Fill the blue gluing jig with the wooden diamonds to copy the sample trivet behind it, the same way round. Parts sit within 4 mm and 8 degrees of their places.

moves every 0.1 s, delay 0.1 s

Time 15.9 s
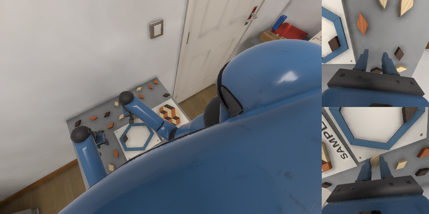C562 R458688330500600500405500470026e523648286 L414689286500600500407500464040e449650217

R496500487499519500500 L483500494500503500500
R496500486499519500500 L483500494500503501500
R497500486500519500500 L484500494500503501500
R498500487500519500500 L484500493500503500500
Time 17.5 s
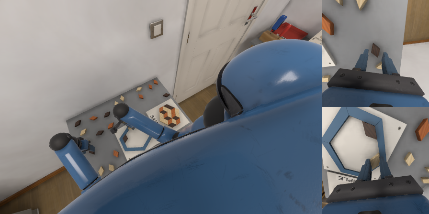C562 R455689315500600500411500546026e525648282 L396691279500600500403500476040e446649219

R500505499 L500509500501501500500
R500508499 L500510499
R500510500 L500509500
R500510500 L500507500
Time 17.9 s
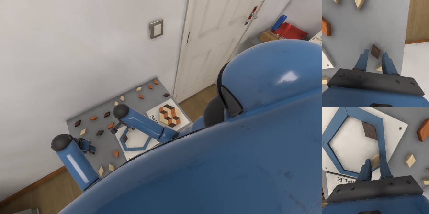C562 R455691314500600500411500546026e526649282 L396694278500600500403500477040e447649219

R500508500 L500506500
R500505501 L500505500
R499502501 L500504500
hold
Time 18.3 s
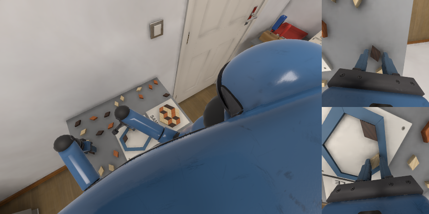C562 R455694315500600500411500546026e526649282 L396697278500600500403500477040e447649218

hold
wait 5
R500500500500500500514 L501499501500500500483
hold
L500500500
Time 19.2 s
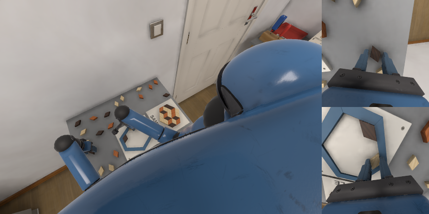C562 R454695315500600500411500546026e526649282 L396697279500600500403500477039e447649218

hold
hold
R500499500
R500494501500498500500 L501493500500502500496
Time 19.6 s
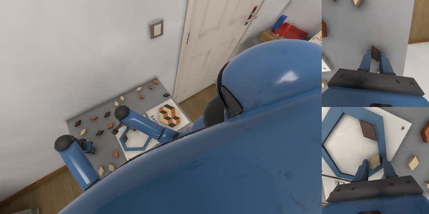C562 R454694315500600500411500546040e526649282 L396697279500600500403500477026e447649218

R500486502500493500500 L502479500500506500500
R502485512500489500500 L510474505499510500500
R505491528500486500500 L524481511499512500500
R507496541500485500500 L536490516500513500500
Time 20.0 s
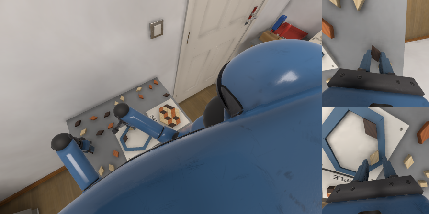C562 R455689321500600500405500532040e524648284 L401688281500600500401500490026e447649219

R507499549500485500500 L542496519500514500500
R508500551500484500500 L544499521500514499500
R508500552500484500500 L545500521500514499500
R507500552501485500500 L545500521500514499500
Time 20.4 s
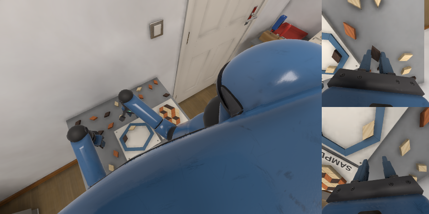C562 R458689343500600499400500509040e519646293 L420687290499600500401499511026e449650219

R507499552501485500500 L545500521501514499500
R508499552501484500500 L545500521501514499500
R508499552501484500500 L545500521500514499500
R507501547500484500500 L541501519500514499500
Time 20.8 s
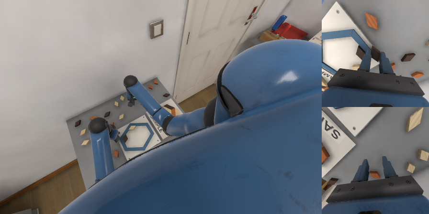C562 R462689366500600500401499485040e513641306 L440687299500600500405500532026e450649223

R506504539500484500500 L534502516500514499500
R504504526501488500500 L522503510500511500500
R502502510 L509501504
R500500501 L502500500
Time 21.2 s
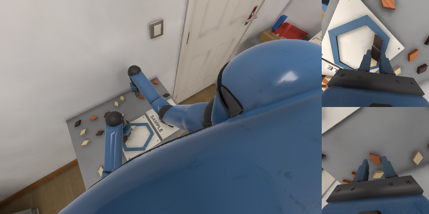C562 R463691378499600499405499468040e511637314 L450688304499600499411500546026e451649226

hold
hold
hold
R499505500500499500500 L500502500
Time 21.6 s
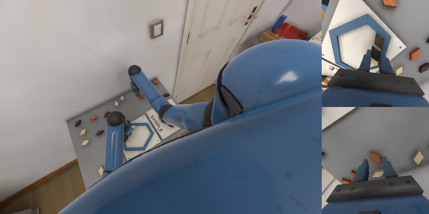C562 R463691378500600500405500468040e511637314 L450688304500600500411500546026e451649227

R499509500500498500500 L500505500
R500509500 L500508500
R500508500 L500509500
R500508499 L500508500
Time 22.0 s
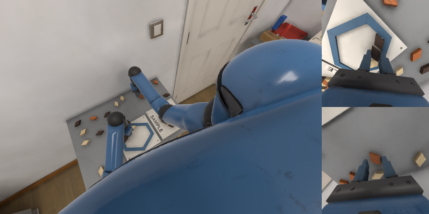C562 R463695378500600500406500467040e511637314 L450691304500600500411500546026e451649226

R500507500 L500506500
R500505500 L498503501
R500503500 L496501502
hold
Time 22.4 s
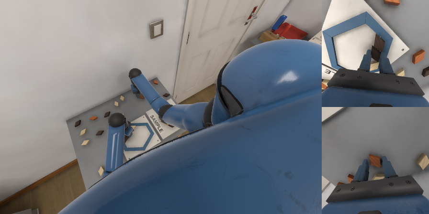C562 R463697378500600500406500467040e511637314 L449693304500600500411500546026e450649226

hold
R500500500
hold
R500500500500500500483 L500499500500500499514
hold
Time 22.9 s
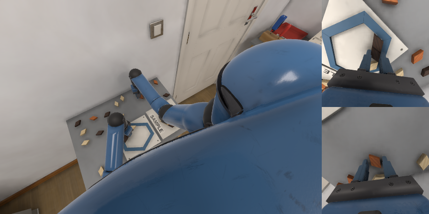C562 R463697378500600500406500467040e511637314 L449693305500600500411500546026e450649226

L500500500
hold
hold
hold
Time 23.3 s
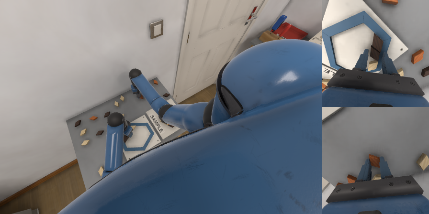C562 R463697378500600500406500467027e511637314 L449693305500600500411501546040e450649226

R500497499500500500496 L500498499
R500485498500499500500 L499493499
R500475495500497500500 L495488499500499500500
R498477481500497499500 L483489497
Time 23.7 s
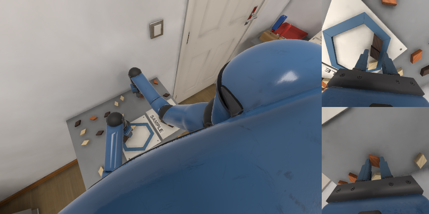C562 R463692377499600500406499465026e511637313 L448690304500600500411500546040e450649226

R496485466500497499500 L469494494500498501500
R495493457500496500500 L459498492
R495498452499496500500 L455500491500499500500
R495500450499496500500 L454500490500498500500
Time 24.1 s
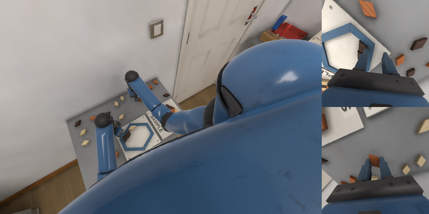C562 R461687360500600500408500460026e515643302 L432689301500600500410500544040e448649225

R495501450500496500500 L454500491
R495501451500496500500 L453500492500498501500
R494500451499496500500 L453499491
R494500451499496500500 L454499491500498501500
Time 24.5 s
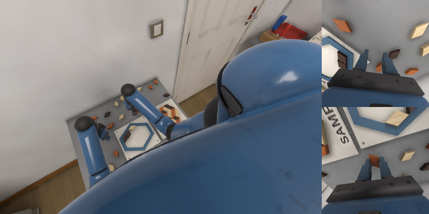C562 R459687338500600501411500454026e521647290 L411689297500600500409500541040e445649227

R495501451499496500500 L454500491
R495500451499496500500 L453500491500499500500
R495500452499496500500 L454500492500498500500
R495502459499496500500 L462503493500498501500
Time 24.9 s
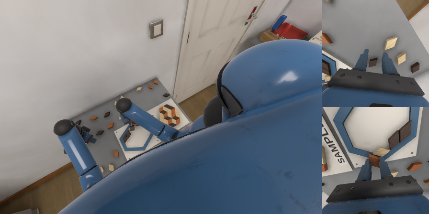C562 R457687316500600500414500449026e527649282 L391689293501600500408501539040e438647231

R497503469499497500500 L471505494
R498502483 L484503497500499501500
R500501494500499500500
hold
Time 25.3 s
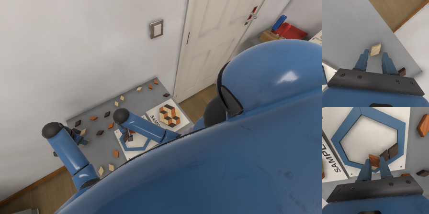C562 R456688307500600500416500446026e529649280 L383691291500600500407500537040e435646232

hold
L500500500
hold
R499501500 L500502500
R500503500 L500506499
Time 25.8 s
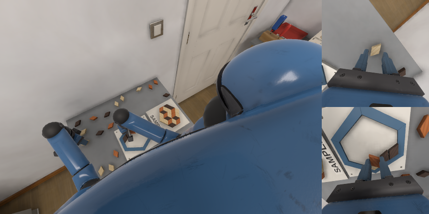C562 R456688307500600500416500446026e529649280 L383691291500600500407500537040e435646232

R500506500 L500509499
R500509500 L500510500
R500509500 L500509500
R500507500 L500507500
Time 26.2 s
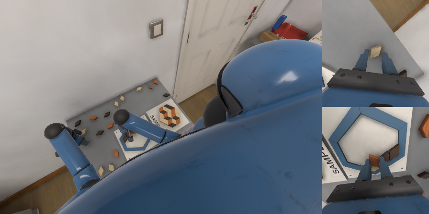C562 R456692307500600500416500446026e529649280 L383695291500600500407500537040e435647232

R499504501 L500506500
R497501502 L501505499
R496500502
L500500500
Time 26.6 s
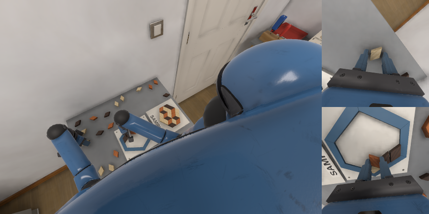C562 R455693308500600500416500446026e528649280 L383697291500600500407500537040e436647231

hold
hold
hold
R500500500500500500514 L500500500500501500483
hold
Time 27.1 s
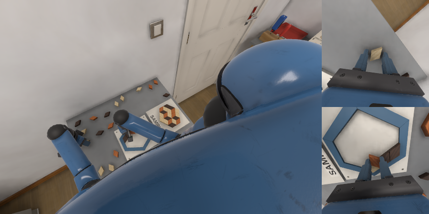C562 R455693308500600500416500446026e528649280 L383697291500600500407500537040e436647231

hold
hold
hold
hold
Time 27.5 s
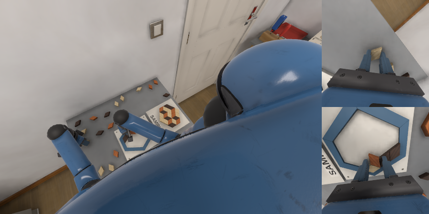C562 R455693308500600500416500446040e528649280 L383697291500600500408500538026e436647231

R500496500500502500500 L501492500500500500496
R500489501500505500500 L502479500
R496487510500508500500 L511475502500501500500
R490492525500510500500 L527481504
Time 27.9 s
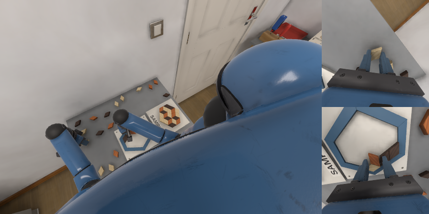C562 R454690309500600500413500450040e526649281 L384691291500600501408500538026e436647231

R486497536500510500500 L541490505499502500500
R484499542500511500500 L548496506
R483499545500511500500 L550499507500501499500
R482499546500511500500 L551500506500502499500
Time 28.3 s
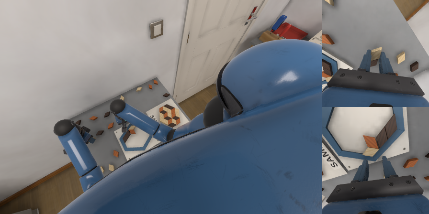C562 R448689325500600500406500466040e515645290 L402687294499600500409499540026e443648227

R482500545501511500500 L551501506
R482500544501511500500 L551501506500501499500
R482499545501511501500 L551500506500502499500
R482499546501511501500 L551500507
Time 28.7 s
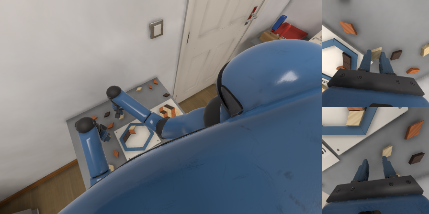C562 R440689345501600500402501482040e503638302 L424687297499600500410500543026e448649223

R482499545500511500500 L552500507500501499500
R482499545500511500500 L551500507501502499500
R484501540501511501500 L546501506
R488504531501511501500 L538502505500501499500
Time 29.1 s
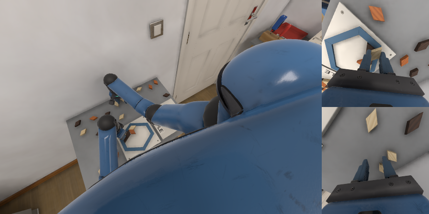C562 R432689365501600499400501499040e492626316 L447687299499600500411499545026e451649222

R493504520501508500500 L526502504500501499500
R496501508 L512501502
hold
hold
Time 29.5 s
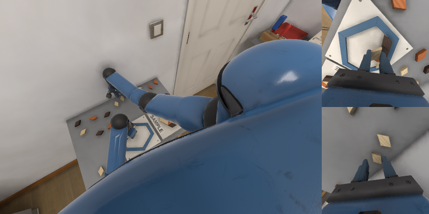C562 R429690372501600500400501508040e488620320 L456688301500600500411500546026e451649223

R500500499
R500503500 L500501500
R499507501500501501500 L499504500
R498509501 L499507500
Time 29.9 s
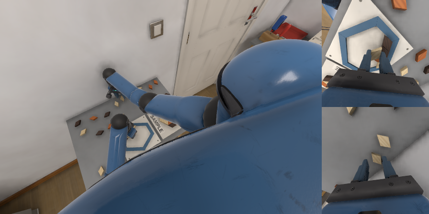C562 R429692372500600500400500508040e488620320 L456689301500600500411500546026e451649223

R499509501 L500509500
R500508500 L500508500
R500507500 L500506500
R500506500 L500504500
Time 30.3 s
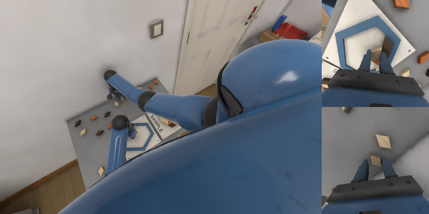C562 R429696372500600500400500509040e488619321 L455692301500600500411500546026e451649222

R500504500 L499502501
R500503500 L498501502
hold
L500499500
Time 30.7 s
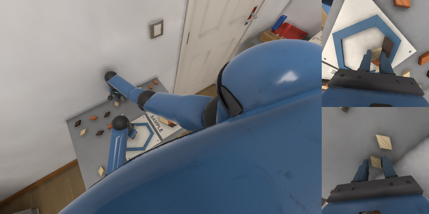C562 R429697373500600500400500509040e487618322 L455693301500600500411500546026e451649223

hold
hold
hold
R500499500500500500483 L500500500500500500514
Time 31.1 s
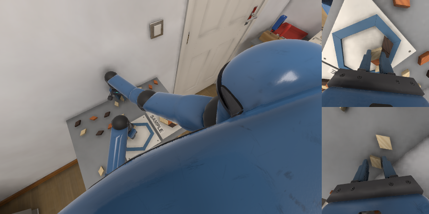C562 R429697373500600500400500509040e487618322 L455693301500600500411500546026e451649223

hold
hold
hold
hold
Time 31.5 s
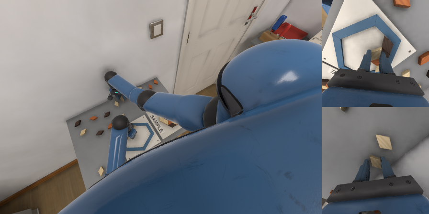C562 R429697373500600500400500509027e487618322 L455693301500600500411500546035e451649223

hold
R501493499500497500496 L500496500
R501479499500493500500 L499489500500498500500
R503475494500488500500 L493488500500496500500
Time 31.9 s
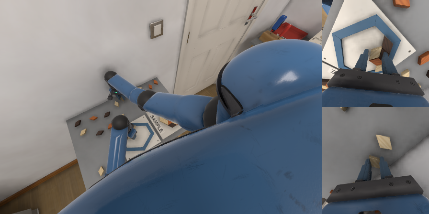C562 R429695372500600500400500506026e488620320 L455692301500600500411500546040e451649223

R507480487500485499500 L484492501500495500500
R511490481500483499500 L475497502500495500500
R513496478500482500500 L470499503500495500500
R514500477499482500500 L469500503500495501500
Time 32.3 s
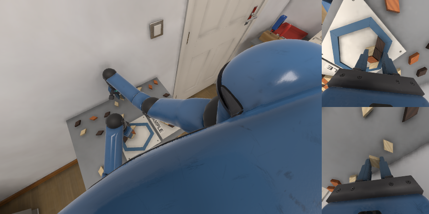C562 R432687367499600501402500482026e495629314 L446689302501600500408500539040e450649225

R514501477499483499500 L469500503500495501500
R514501477500483499500 L469500503500495500500
R514500477500482500500 L468499503500495500500
R514500477500482500500 L468499502500495501500
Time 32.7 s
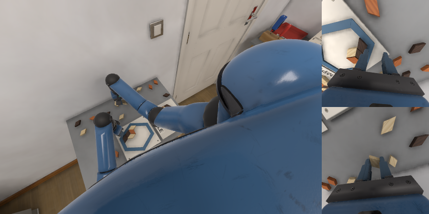C562 R439687355500600500411500453026e502636306 L431689303501600500405501531040e448649227

R514500477500483499500 L468500502500495501500
R514500477500483499500 L469500503500494501500
R513500477499483500500 L469500503500494500500
R513501477499483500500 L469499503500495500500
